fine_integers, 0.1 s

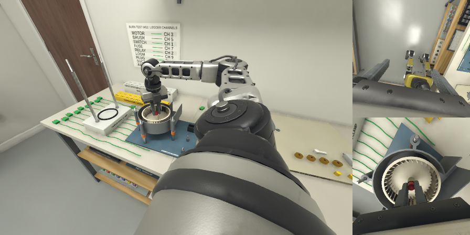R 368 -498 131, 0 0 -100, -63 -77 0, 17. L 300 164 443, 0 0 -100, 0 -100 0, 110. Base. Head -66 38. Camera 75 -79 488, 32 -72 -62, -91 -41 0
36842,-49790,13134,-29586,10536,-71,1688,29977,16390,44276,31413,10,2,11000,0,0,0,-11531,6621

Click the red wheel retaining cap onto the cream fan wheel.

36842,-49790,13334,-29589,10535,-75,2788,29946,16436,44231,31407,9,2,11000,-1,1,0,-11519,6618
